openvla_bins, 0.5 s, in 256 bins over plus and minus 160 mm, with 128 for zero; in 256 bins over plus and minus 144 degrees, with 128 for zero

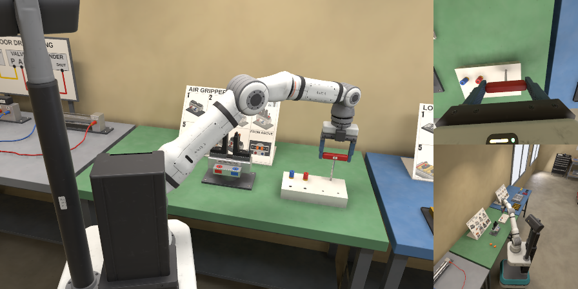R 415 42 1182, -2 91 42, 97 12 -21, 84. Base. Camera 678, 2 -90 -43

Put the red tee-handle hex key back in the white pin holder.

128 130 129 128 128 128 230 128 128 128
